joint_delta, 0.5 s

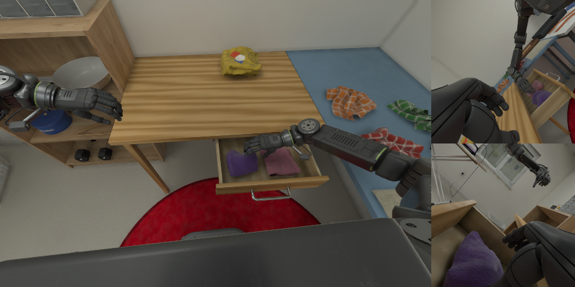R joints 36 60 -65 90 135 -53 -99, 422 -196 756, 2 42 -91, 3 91 42, 80, tips 13 -7 104, 18 86 105, 3 86 105, -10 86 103, -24 85 87. L joints 72 75 -74 100 -34 66 96, 451 245 982, 8 -43 -90, 5 90 -43, 31, tips 13 -18 104, 18 -61 105, 3 -61 105, -11 -61 102, -23 -63 91. Torso joints 671. Base. Head -6 57. Camera 122 -7 1331, 54 -5 -84, -10 -100 0

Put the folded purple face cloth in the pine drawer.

R510511492521480505523499t500500500i500500500m500500500r500500500l500500500 L500500500500500500500499t500500500i500500500m500500500r500501500l500500500 B500500500 E500499
